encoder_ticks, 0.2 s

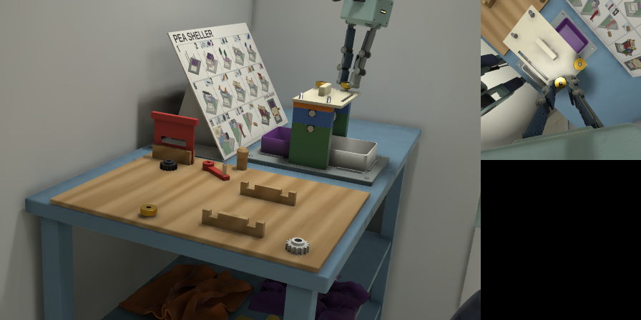R joints 54 27 10 94 6 62 -108, 408 -324 1047, 9 16 -98, 87 -50 0, 25. Torso joints 390. Base. Camera 116 995 1262, 36 -88 -31, -91 -40 6
2662,2352,2165,3120,2120,2754,823,25,390,0,0,2048

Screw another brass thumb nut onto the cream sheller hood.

2661,2355,2165,3124,2120,2747,823,1,390,0,0,2048
